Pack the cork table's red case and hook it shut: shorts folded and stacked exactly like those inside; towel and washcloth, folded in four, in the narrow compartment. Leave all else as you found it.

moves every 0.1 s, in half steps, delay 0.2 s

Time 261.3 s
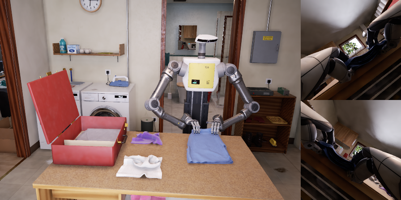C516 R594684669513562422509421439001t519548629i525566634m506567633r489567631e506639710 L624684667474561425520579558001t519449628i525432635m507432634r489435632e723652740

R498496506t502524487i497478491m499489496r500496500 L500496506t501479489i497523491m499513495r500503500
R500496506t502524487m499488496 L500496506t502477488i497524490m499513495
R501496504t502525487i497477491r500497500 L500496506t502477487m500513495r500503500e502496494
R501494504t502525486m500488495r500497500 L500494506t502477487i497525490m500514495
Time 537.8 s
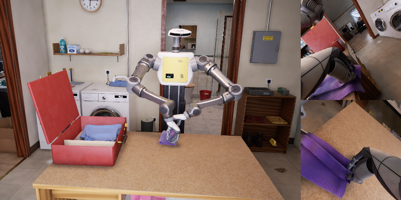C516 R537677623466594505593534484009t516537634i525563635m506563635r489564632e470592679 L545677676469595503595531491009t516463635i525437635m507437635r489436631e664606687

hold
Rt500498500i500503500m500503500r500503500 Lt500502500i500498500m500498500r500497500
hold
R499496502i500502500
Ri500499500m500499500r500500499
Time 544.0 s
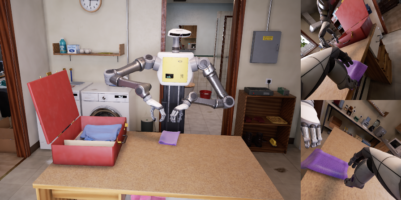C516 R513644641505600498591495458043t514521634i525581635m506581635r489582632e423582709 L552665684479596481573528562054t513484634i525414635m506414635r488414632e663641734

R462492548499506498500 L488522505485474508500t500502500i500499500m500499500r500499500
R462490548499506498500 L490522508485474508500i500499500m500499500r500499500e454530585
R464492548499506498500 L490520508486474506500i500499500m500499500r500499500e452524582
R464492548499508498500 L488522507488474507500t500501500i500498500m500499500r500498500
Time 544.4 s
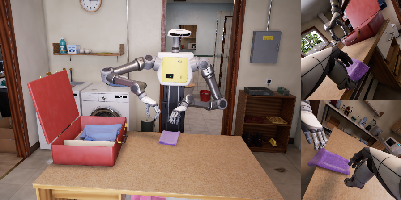C516 R505642650506600496588493454043t514521634i525581635m506581635r489582632e415580720 L549669684479593469559538571056t513486634i525413635m506413635r488412632e654649752

R463492550499508498500 L488522505487474509500t500501500m500499500
R463492550499508496500 L490522506485474508500t500501500m500499500
R464492548499506496500 L490520508485474508500t500501500m500499500
R464490548499506498500 L490520506487474509500t500501500i500499500m500498500r500499500
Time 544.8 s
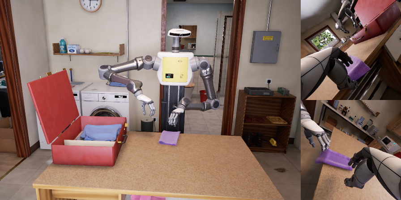C516 R497641660509599495585490449043t514521634i525581635m506581635r489582632e408576733 L547674685481588457543547577059t512487634i525411635m506412635r488411632e643653770

R466490549499506498500 L491522504487474509500t500501500
R466492549499508498500 L490522506488474507500t500501500i500499500r500499500
R466492547499508498500 L490520506486476506500t500502500i500499500m500499500r500499500
R469494545501506498500 L491518502486476506500i500498500r500499500
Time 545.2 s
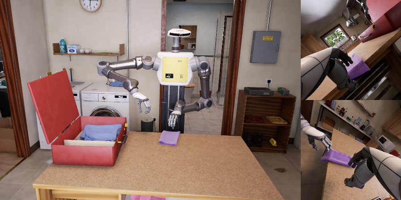C516 R490639670511599493582487445043t514521634i525581635m506581635r489582632e403569745 L545678685485583446525556579061t512488634i525410635m506410635r488410631e631653783

R475496539501506498500 L494516500488486507500i500499500
R480496534500506500500 L497514497490494506500i500499500m500499500r500499500
R487498534500504500500 L500512494491500504500
R489498532500504500500 L502512494491500502500t500501500m500499500r500499500
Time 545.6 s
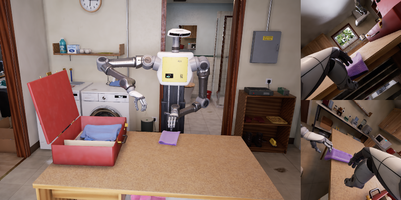C516 R484638678511599492580486441043t514521634i525581635m506581635r489582632e401562755 L543682685488577437514564576064t512489634i525409635m507409635r488409631e627654783

R488500530500504500500 L502510494489500501500
R488498530500506500500 L502510494489500501500t500501500i500499500m500499500r500499500
R488498530500506500500e502460517 L502510492491500502500
R488500530500504500500e502446509 L502510492491500502500t500501500m500499500r500499500
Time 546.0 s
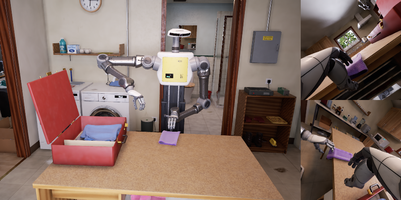C516 R481638684511599491578486438043t514521634i525581635m506581635r489582632e401558762 L543684683487572432513569571065t512490634i525409635m507408635r488408631e629654778

R488498530500504500500e504450509 L502510494491502502500
R490498528502504501500e502466515 L502510494491502502500
R494500521e501482511
Re502494501 L500502500498500501500
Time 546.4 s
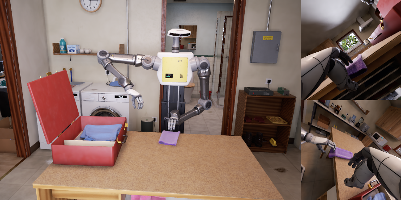C516 R478638689511599491576486436043t514521634i525581635m506581635r489582632e401550763 L543686682486568428513573567066t512490634i525408635m507407635r488407631e630655774

hold
R504498501
hold
hold
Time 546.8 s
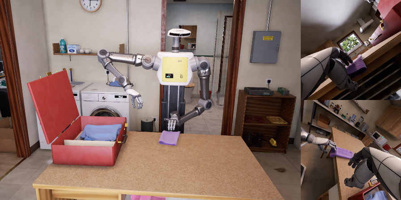C516 R477639690511599492575486436043t514521634i525581635m506581635r489582632e401548765 L543686681486567427513574566066t512490634i525408635m507407635r488407631e630655772

L504498501
R506498502 L506498502
hold
hold
hold
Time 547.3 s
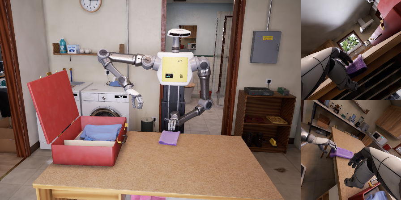C516 R478638690511599492575486436043t514521634i525581635m506581635r489582632e401548764 L543686681486567427513574566066t512490634i525408635m507407635r488407631e631655772

L501498490t500501500i500499500m500499500r500499500
L498498479i500498500
L497498472
L499500473500498500500t500501500m500499500r500499500
L500498471
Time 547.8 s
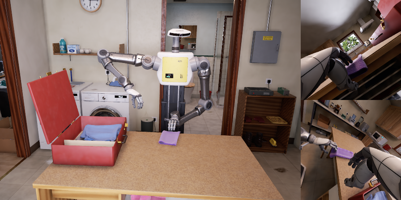C516 R478638690511599492575486436043t514521634i525581635m506581635r489582632e401548764 L543686678486567427512574566068t512491634i525407635m507407635r488406631e630656770

L499498473t500502500i500499500m500499500r500499500
L499498475
L498498477t500499500i500501500m500501500r500501500
L500494485t500496500i499503500r500504500
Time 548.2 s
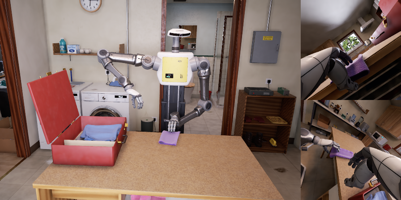C516 R478638690511599492575486436043t514521634i525581635m506581635r489582632e401548764 L542686672486567427512574566070t512492634i525406635m507406635r488405631e628656766

L503492497t500499500i500502500r500501500
L503490503t500498500i500502500m500503500r500502500
L503490505t500493500i500505500r500504500
L503490505t500500499i500502500m500501500r500501500
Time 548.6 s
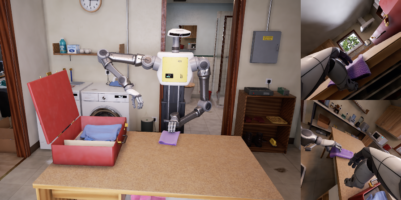C516 R478638690511599492575486436043t514521634i525581635m506581635r489582632e401548764 L542685670486567427512574566067t512491634i525408635m507407635r488408631e627656765

L503490505t500498500i500503500m500503500r500503500
L503490505t500497500i500503500m500501500r500504500
L503490505t501487499i499507499m500503499r500505500
L505490504500500500500t500499500i500501500m500501500r500501500
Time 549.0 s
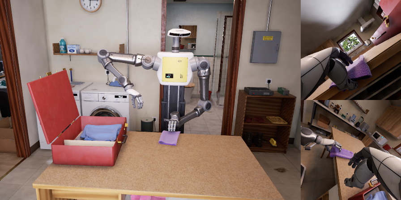C516 R478638690511599492575486436043t514521634i525581635m506581635r489582632e401548764 L542684670486567427512574566060t512488634i525412635m507410635r488411632e628656766

L503490503t500499500i500502500m500504500r500503500
L503492503t500499500m500505500
L503496505t501496500i500504500m500505500r500504500
L503496505m500505500
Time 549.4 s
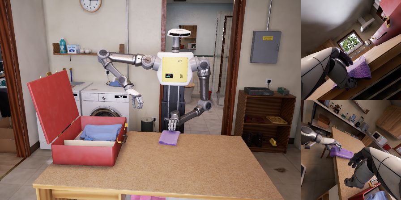C516 R478638690511599492575486436043t514521634i525581635m506581635r489582632e401548764 L543682671487567427512574566053t513483634i525415635m506412635r488414632e628656767

L503496505t500493499i500504500m500501500r500504500
L503494505t500500501i500500501m500501500r500502500
Lt500498500i500503500m500503500r500504500
L503494503t500497500i500504500m500505500
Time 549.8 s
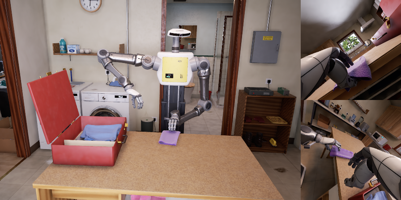C516 R478638690511599492575486436043t514521634i525581635m506581635r489582632e401548764 L543681671487567427512574566043t514478634i525420635m506418635r488420632e628656768

L503494503t501495500i500505500r500504500
L503494505m500504500
L503496505t500494499i500503499m500502500r500504500
L503496503t502480495i499511497m500506498r500505500
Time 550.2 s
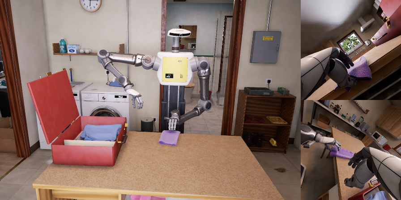C516 R478638690511599492575486436043t514521634i525581635m506581635r489582632e401548764 L543680672486567427512574566037t514477634i525424636m506423635r488424632e628656769

L503496503t500498500i500503500m500502500r500503500
L503496503t500501501i501500501m500503501
L503498505t499496499i500501500m500501500r500503500
Lt502475492i499513496m500507498r500504500
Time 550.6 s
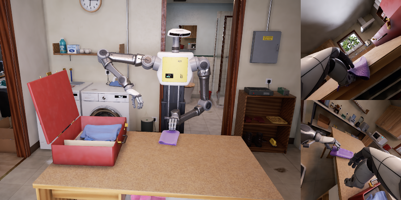C516 R478638690511599492575486436043t514521634i525581635m506581635r489582632e401548764 L543680673487567427512574566022t516467633i524430635m506427635r488428632e629656769

L503498503t503471489i498516495m500509497r500504500
L503498503t498509503i501496502m500500501r500501500
L505498505t497513504i501493502m500502502r500502500
Lt499499500i500501500m500501500r500503500
